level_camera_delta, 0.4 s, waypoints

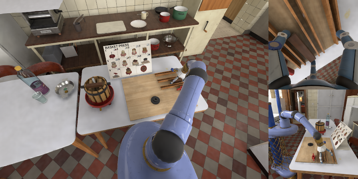R 391 796 706, -10 94 32, 70 -16 70, 135, tips 0 -76 147, 65 38 147, -66 38 147. Base. Head -13 54. Camera 833, 0 81 58, 100 0 0

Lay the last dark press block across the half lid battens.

R500500500499501500478t500513500i490494500m511494500 B500500500
